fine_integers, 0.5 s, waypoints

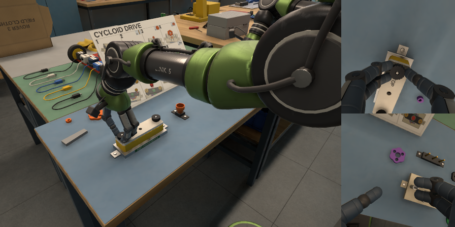R 392 -317 131, 45 -13 -88, 21 -95 25, 49, tips 0 -34 131, 12 33 132, -12 33 132. L 529 142 62, -5 0 -100, 100 2 -5, 20, tips 0 19 145, 12 -17 147, -12 -18 146. Base. Camera 151 449 449, 47 -68 -56, -83 -56 0
39171,-31656,13130,28414,3898,6497,4930,0,-3367,13064,1152,3274,13185,-1151,3272,13183,52902,14216,6236,-21711,-22252,494,1986,0,1924,14515,1152,-1744,14704,-1151,-1799,14593,0,0,0

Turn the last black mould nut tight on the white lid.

39130,-31738,13074,28379,3909,6436,4938,0,-3343,13029,1151,3340,13189,-1152,3339,13187,52757,14341,6703,-7843,-30258,706,3467,0,2724,14546,1151,-2552,14706,-1151,-2435,14693,19,5,-1
